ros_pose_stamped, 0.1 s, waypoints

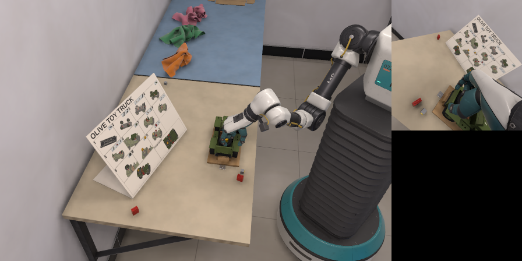R 556 -302 920, 0 -1 -100, 73 -68 0, 23, tips 15 20 125, 15 73 125, 6 43 74, -10 40 66, -21 39 60. Base. Camera 1270 277 1877, -48 -53 -70, -74 68 -1
pose: {position: {x: 0.5564, y: -0.3017, z: 0.9195}, orientation: {x: 0.917, y: 0.399, z: -0.001, w: 0.003}}
gripper: {position: 0.0232}
thumb: {thumb_x: 0.0146, thumb_y: 0.0201, thumb_z: 0.1247}
index: {index_x: 0.0154, index_y: 0.0735, index_z: 0.1249}
middle: {middle_x: 0.0061, middle_y: 0.0431, middle_z: 0.0745}
ring: {ring_x: -0.0099, ring_y: 0.0402, ring_z: 0.0661}
little: {little_x: -0.0214, little_y: 0.0392, little_z: 0.0596}
base: {forward: 0.0000, left: 0.0000, turn_left: 0.000}

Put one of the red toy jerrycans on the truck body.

pose: {position: {x: 0.5565, y: -0.3014, z: 0.9200}, orientation: {x: 0.915, y: 0.402, z: -0.002, w: 0.002}}
gripper: {position: 0.0235}
thumb: {thumb_x: 0.0148, thumb_y: 0.0202, thumb_z: 0.1249}
index: {index_x: 0.0151, index_y: 0.0727, index_z: 0.1252}
middle: {middle_x: 0.0060, middle_y: 0.0433, middle_z: 0.0736}
ring: {ring_x: -0.0093, ring_y: 0.0400, ring_z: 0.0661}
little: {little_x: -0.0212, little_y: 0.0392, little_z: 0.0596}
base: {forward: -0.0525, left: -0.0423, turn_left: 0.086}
